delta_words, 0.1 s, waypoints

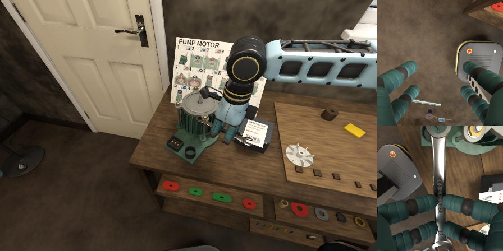R 105 369 292, -1 100 0, 55 0 83, 3, tips 19 -10 109, 19 10 109, -19 10 109, -19 -10 109. L -429 315 124, 0 100 1, 99 0 12, 56, tips 19 36 131, 19 -36 131, -19 -37 131, -19 36 131. Base. Head -7 49. Camera 558, 0 75 66, 100 0 0

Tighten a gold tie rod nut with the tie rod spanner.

R left 5 away 3 tipaway 0 close 3t500506496i499490491m499489492r499511490 L left 5 down 3 away 3 tipright 1 close 1t500500500i500500500m500500500r500500500 B501501500 E500500
